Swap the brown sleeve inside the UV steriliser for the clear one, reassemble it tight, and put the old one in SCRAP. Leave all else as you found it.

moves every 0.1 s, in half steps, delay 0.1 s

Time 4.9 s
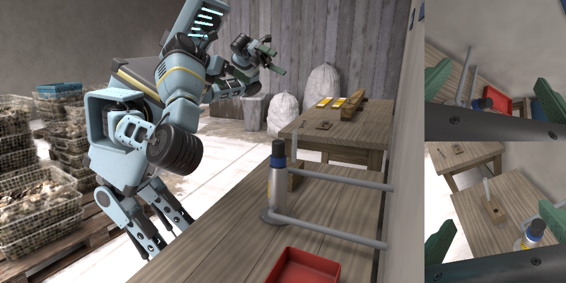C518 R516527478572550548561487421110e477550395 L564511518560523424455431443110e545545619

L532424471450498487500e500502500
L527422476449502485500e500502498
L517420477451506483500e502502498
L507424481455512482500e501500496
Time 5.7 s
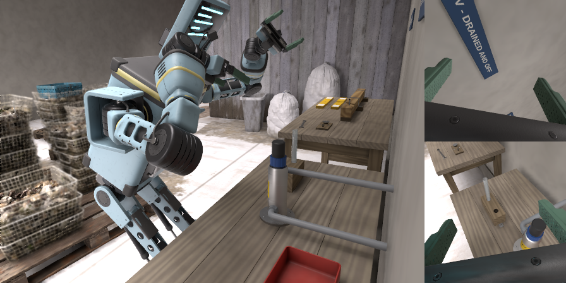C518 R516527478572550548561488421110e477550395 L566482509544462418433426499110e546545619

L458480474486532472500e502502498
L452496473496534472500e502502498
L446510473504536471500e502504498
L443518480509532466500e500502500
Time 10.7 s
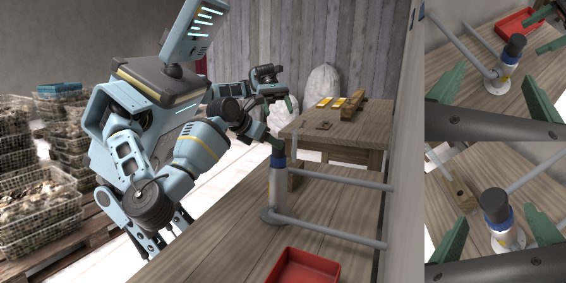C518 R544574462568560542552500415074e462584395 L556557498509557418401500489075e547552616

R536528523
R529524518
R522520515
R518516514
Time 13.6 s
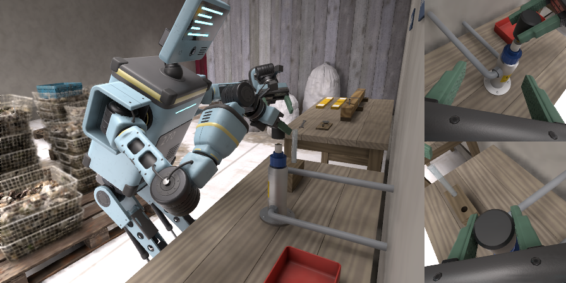C518 R553564468568560541552500414041e475578400 L556557498509557418401500489075e547552616

hold
hold
R482500488500496500500
R460500475500494500500
R436504461500490500500
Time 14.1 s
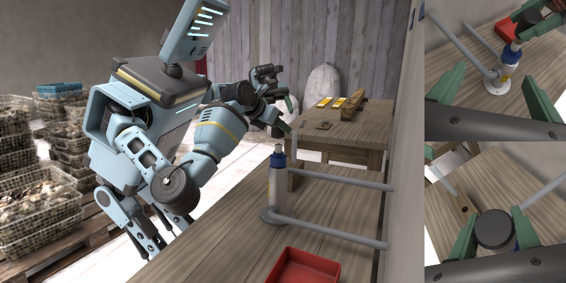C518 R550564466568560542553500415041e471578398 L556557498509557418401500489075e547552616

R421514453500488500500
R420536451500486500500
R427560456500484500500 L500502498
R443582466500484500500 L493510483
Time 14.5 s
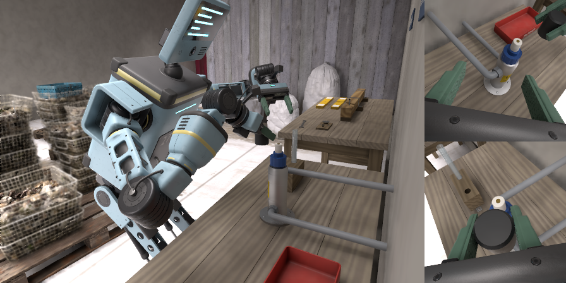C518 R534569457564560548560500420041e449582388 L556557498509557418401500489075e547552616

R458596476500484500500e395518485 L485520464
R467604480500486500500 L478528447
R467606480500488502500 L475534437e522508442
R467606480500486502500 L474538433e521510438
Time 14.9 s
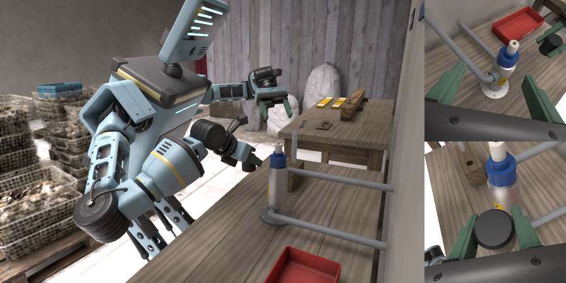C518 R525590452558560555569500428041e428586387 L552562490509557418401500489075e551554606

R469604480498486500500 L475534437
R469606482498488500500 L478528447
R469606484498488500500 L484522460
R476606489500490500500 L491512479
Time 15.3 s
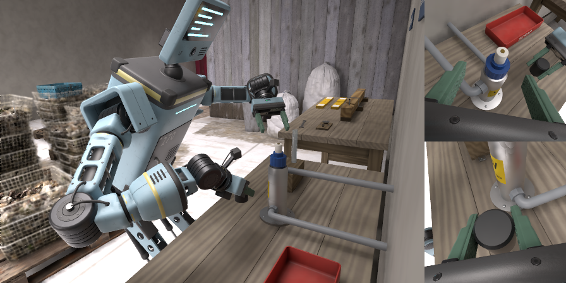C518 R517615447552560561576500435041e417588388 L547569476509557418401500489075e554557595

R487602494500494500500
R494584499
R498564500
R500544500
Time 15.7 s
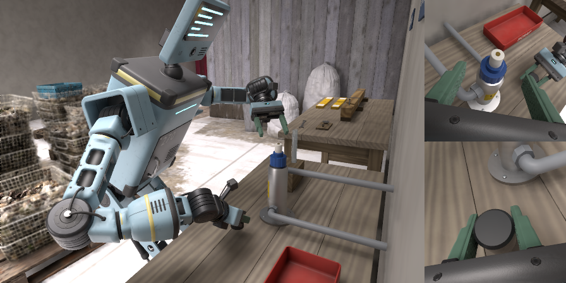C518 R515632447550560563578500437041e414594392 L546569475509557418401500489075e554558594

R500530500498500500534
R500516500
hold
hold
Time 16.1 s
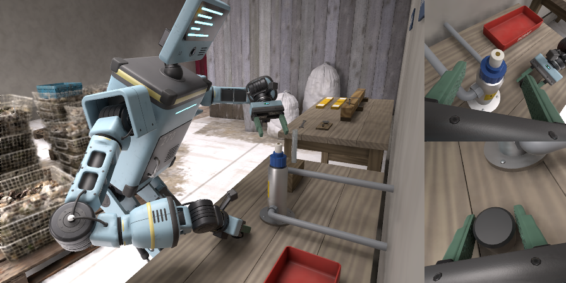C518 R515637447550560562578500438071e414595393 L546569475509557418401500489075e554558594

hold
hold
hold
hold
R500478500 L502508488500500500480
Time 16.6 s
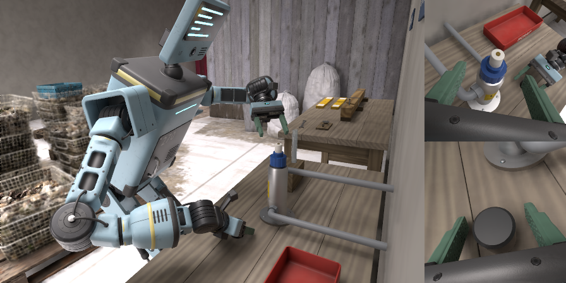C518 R516637447550560562578500437075e414595393 L546569475509557418401500489075e554558594

R500452500 L502518471
R500430498 L502524459
R500420498 L504526457
R500430500 L503524461
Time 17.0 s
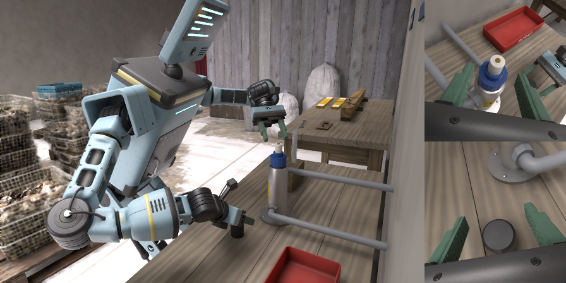C518 R515624446550560562578500437075e414590390 L547574468509557418401500489055e555560587

R500450502502500500500 L501520467500500498500
R502474500 L502518473
R500492500 L503516479e499502482
L500510488
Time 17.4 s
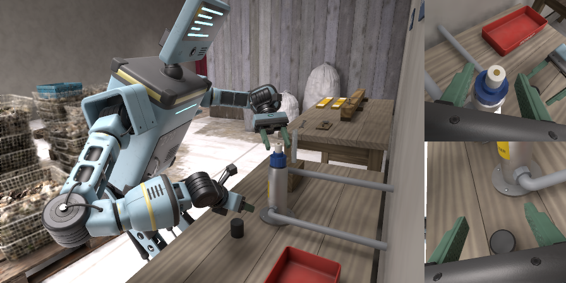C518 R515617447550560562578500437075e415587388 L547578462509557418401500489055e555562581

hold
hold
L500500500500500500464
hold
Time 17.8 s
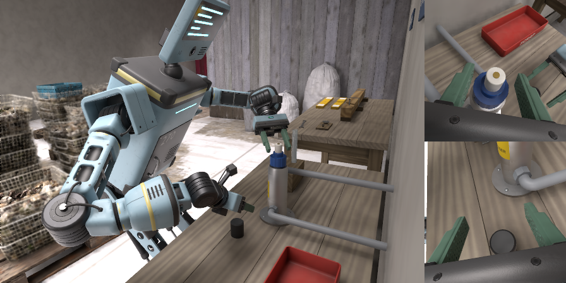C518 R515617447550560563578500437075e415587389 L547578461509557418401500489045e555562581

hold
hold
hold
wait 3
L500484500500500500494
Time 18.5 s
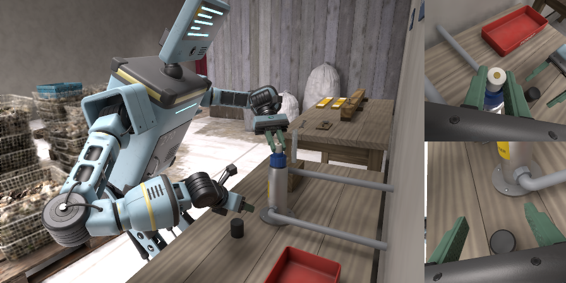C518 R515617447550560563578500437075e415587389 L547578461509557418401500489022e555562581

R500498500500502502500 L500464500
R504488497501510510500 L500444500
R505478493505518521500 L500430500
R507466491509530533500 L500418500
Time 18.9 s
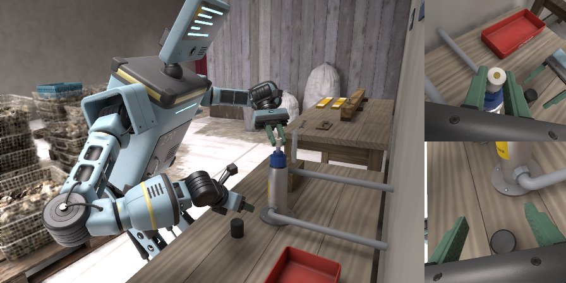C518 R516615446550562561575505434075e416586388 L547570461509557418401500489022e555556580

R508456489512542541500 L500410500e505444489
R510450486510548545500 L500406500e502442488
R510450486513552547500 L500406500e499442490
R510448486512554545500 L500404500498500500500
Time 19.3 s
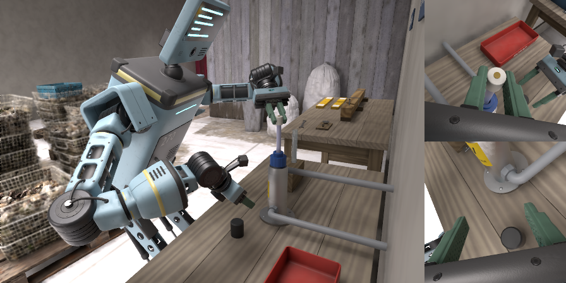C518 R518606444547572551546529416075e424583386 L547550461509557419401501489022e556544577

R510450486512556543500 L500408500
R510452488510556543500 L500410500
R510450488510558541500 L500408502
R508448489510560539500 L510412515500498500500
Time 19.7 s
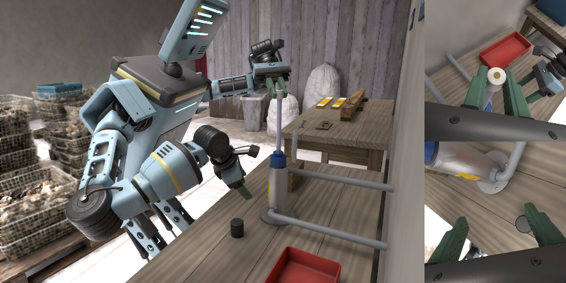C518 R520594440539584537491544411075e438580386 L547528462509557418401500489022e554533574

R509450493507560537500 L523422531500496500500
R512452498507562535500 L540452555500492500500
R515454504505562534510e574460506 L557484577500490500500
R516456510503562532500e564432497 L567502589498490500500
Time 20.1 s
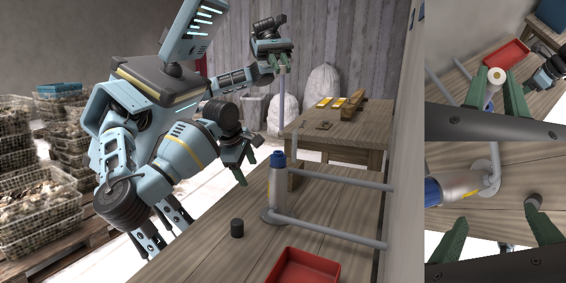C518 R522584439530592526442539429082e453574387 L556517472513557419401501484022e554529581

R516458514502564530500e559418500 L567508589500490500500e497520579
R519458518502566528500e555414506 L565506588500490500500
R519460521500566526500e557410516 L563508588500488500500
R520460525497566525500e551410519 L565510590500488500500
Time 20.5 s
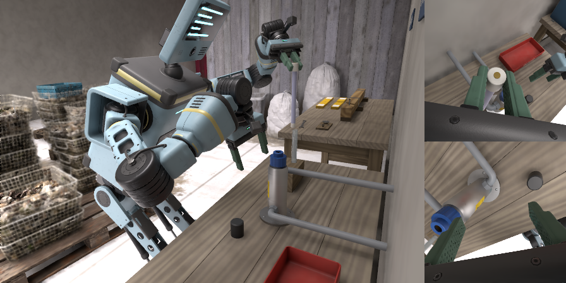C518 R526576442521597515412525460085e466556388 L568518489518557420402500478022e553534597

R520460527497566523500e546402526 L565508590500490500500
R525466531497566523500e548404536 L565508588500490502500
R534472538495566521500 L565506588500488500500
R545490546494556517500e553420559 L565510588502488500500e490508528
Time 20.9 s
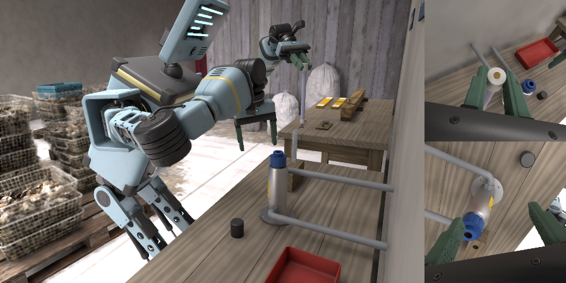C518 R531569448508600505401508507085e477537396 L583520508525557421405500470022e549538610

R554508555494544513500e553434563 L567506589500490500500e484512545
R556522555495530507500 L565508590500490500500e479504548
R552534553498514502500 L565508590500488500500e479504539
R542532540500504500500 L563508584500488500500
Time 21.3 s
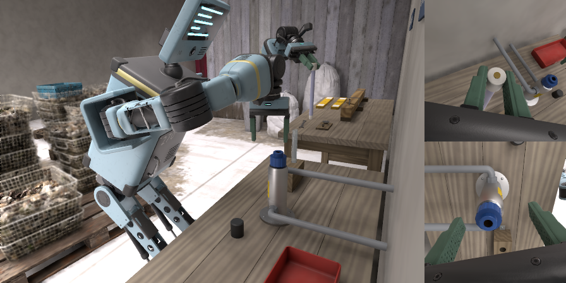C518 R543572461500600500407500536085e489530409 L599522529532557424408500461022e545540618

R530524526 L555506577500490500500
R516512514 L543504561500492500500
R505504505 L530502540
L515502520
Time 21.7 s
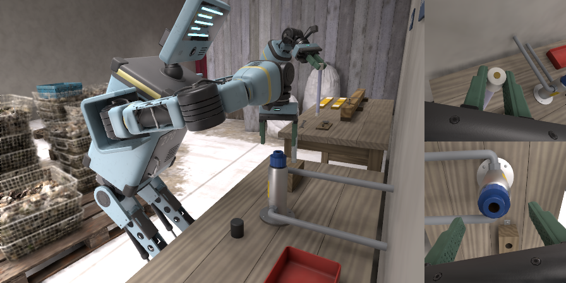C518 R548575465500600500407500536085e492531413 L609523542536557426410500456022e544541622

L505500505502498500500
L500500500
hold
R500504500500500500495
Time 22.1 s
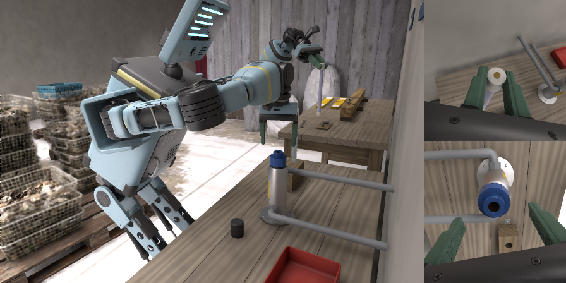C518 R548575465500600500407500536085e492531413 L609523543536557427410500456022e544541622

R502522498
R502542498
R501554496
R502554498
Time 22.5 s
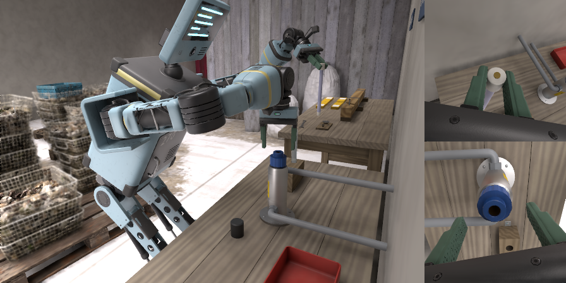C518 R548583464500600500407500536080e492535412 L609523543536557427410500456022e544541622

R500548498
R500538500
R500522500
R500506500
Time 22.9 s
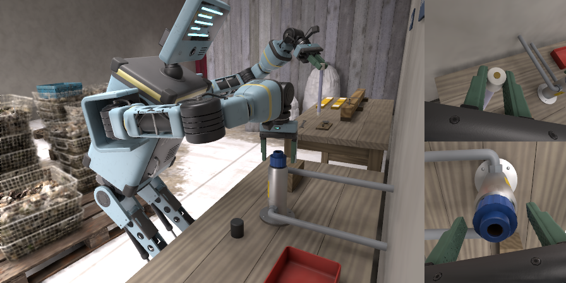C518 R548591464500600500407500536080e492540411 L609523543536557427410500456022e544541622

hold
R500498500500500500460
R500500500500500500460
R500500500500500500460
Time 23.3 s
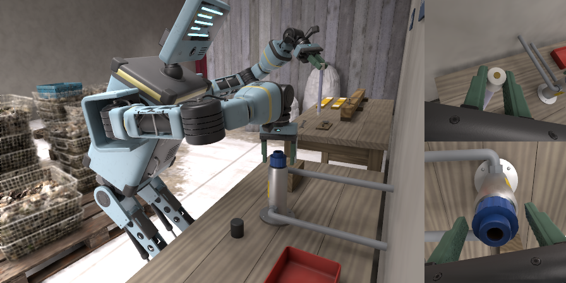C518 R548591464500600500407500536062e492539411 L609523543536557427410500456022e544541622

R500500500500500500460
R500500500500500500460
R500500500500500500490
R500500500500500500490
R500500500500500500490
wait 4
R500500500500454500500
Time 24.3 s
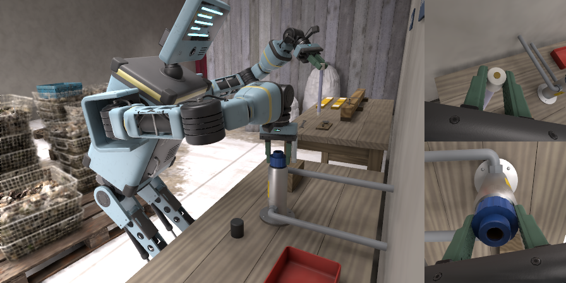C518 R548591464500600500407500536051e492540411 L609523543536557427410500456022e544541622

R500500500498408500500
R500500500498388500500
R500500500498386500500
R500500500498386500500
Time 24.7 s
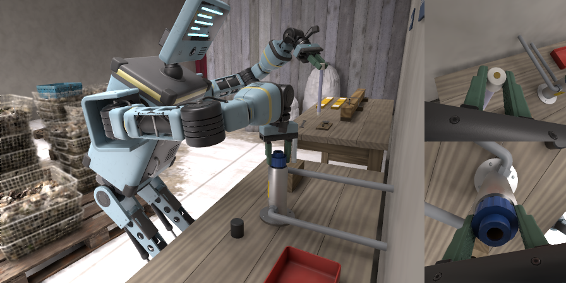C518 R548591464500600500407500464051e492541411 L609523543536557427410500456022e544541622

R502500500498386500500e503498504
R502500500498388500500
R502500500498388500500
R502500500498388500500
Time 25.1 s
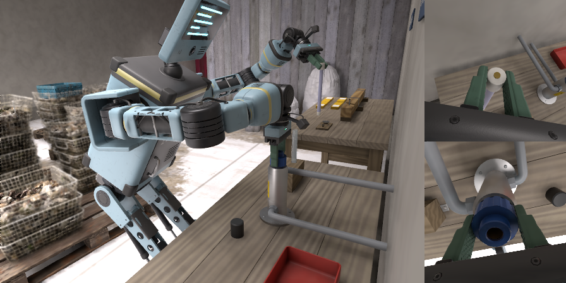C518 R548591464500600501474501403051e492542411 L609523543536557427410500456022e543540622

R502500500496388501500
R502500500496388499500
R502500502496386499500
R502500502496386499500
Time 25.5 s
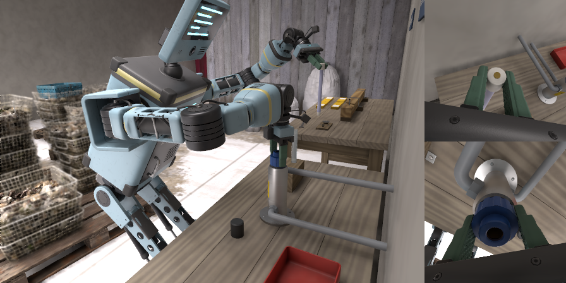C518 R548591464500600501545501411051e492543411 L609523543536557427410500456022e543540622

R502500502496388499500
R502500502496388499500
R502500502496386499500
R502500502496386499500
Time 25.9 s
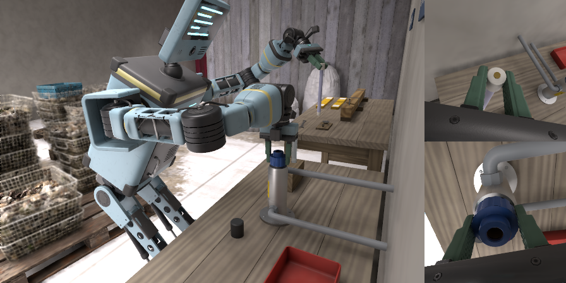C518 R548591464499600501596501473051e493544411 L609523543536557427410500456022e543540622

R502500502498386498500
R500500502498386498500e500494500
R500500502500388498500
R500500502500388498500
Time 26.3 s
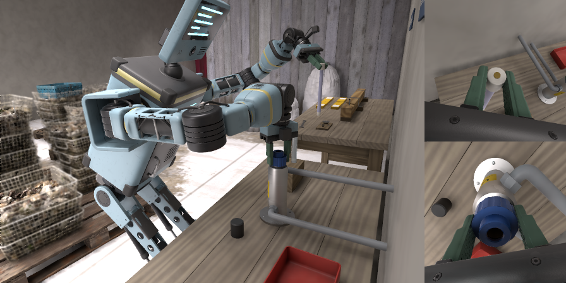C518 R548591464499600500584501554051e493543411 L609523543536557427410500456022e543540622

R500500502500388498500
R500500502500386498500
R500500502500386500500
R500500502500386500500
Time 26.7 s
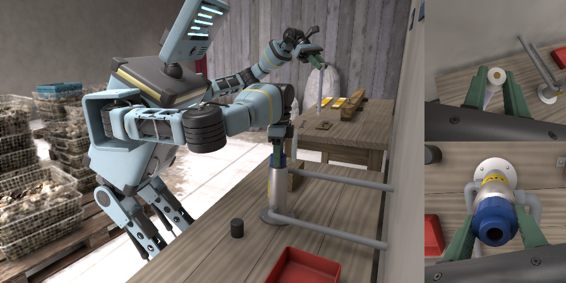C518 R548590464500600500516500599050e493544411 L609523543536557427410500456022e543540622

R500500502500396500515
R498500502500434500500
hold
hold
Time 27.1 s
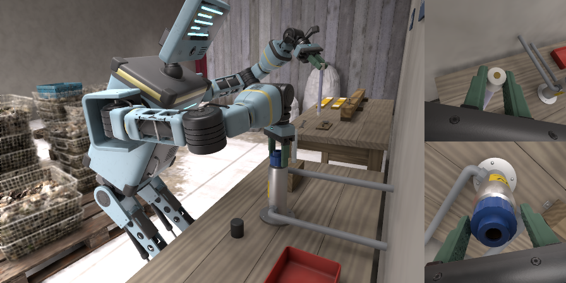C518 R548590464500600500467500594065e493545411 L609523543536557427410500456022e543540622

R502500498500500500500
hold
hold
hold
R500500500500546500500
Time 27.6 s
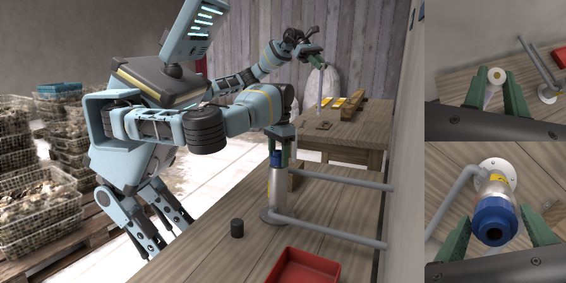C518 R548590464500600500467500594065e493545411 L609523543536557427410500456022e543540622

R500500500500592500500
R500500500500612500500e498490498
R500500500500612498500
R500498500502612498500
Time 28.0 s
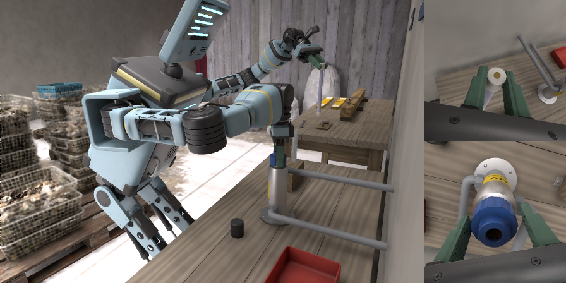C518 R548590464500600500530500595065e493543411 L609523543536557427410500456022e543540622

R498500500502612500500
R500500500502614500500
R500500500502612500500
R500500500502612500500
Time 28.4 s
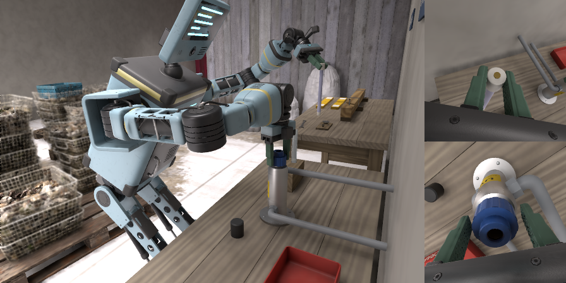C518 R548590464500600500591500542065e493544411 L609523543536557427410500456022e543540622

R500500500502612500500e500492500
R500500500500612500500
R500500500500612500500
R500500500500614498500
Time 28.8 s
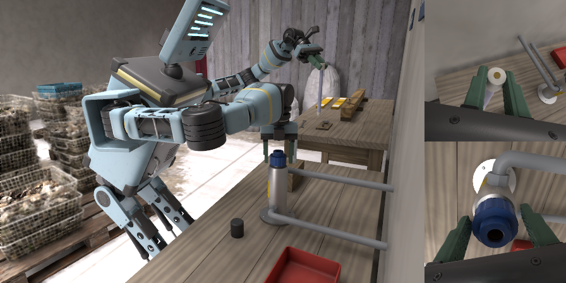C518 R548590464500600500592500461065e493542411 L609523543536557427410500456022e544541622

R500500500502612498500
R500500500502612500500
R500500500502612500500e498492498
R500500500500612500500
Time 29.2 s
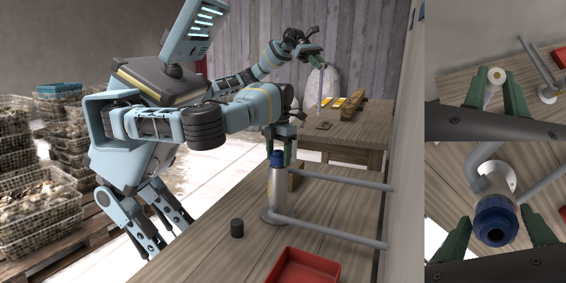C518 R548590464500600500533500406065e493542411 L609523543536557427410500456022e544541622

R500498500500614500500
R500500500502612500500
R500500500502612498500
R500500500500612500500
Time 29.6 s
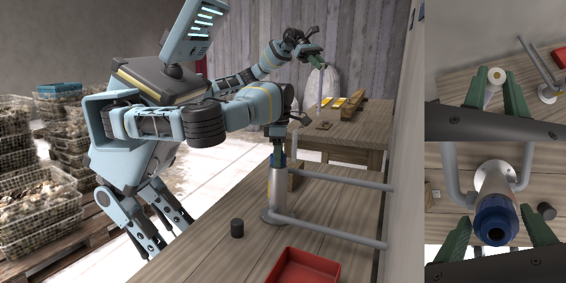C518 R548590464500600500452500412065e493541411 L609523543536557427410500456022e544541622

R500500500500614500500e500490502
R500500500502612500500
R500500500502604500500
R500500500500566500500
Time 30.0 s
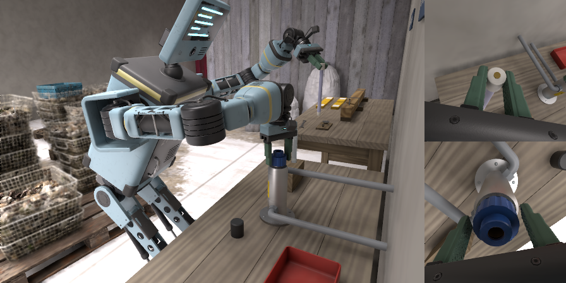C518 R548590464500600500403500476065e492540411 L609523543536557427410500456022e544541622

R500500500500524500500
R500500500500504500500
R500500500500500500460
R500500500500500500460
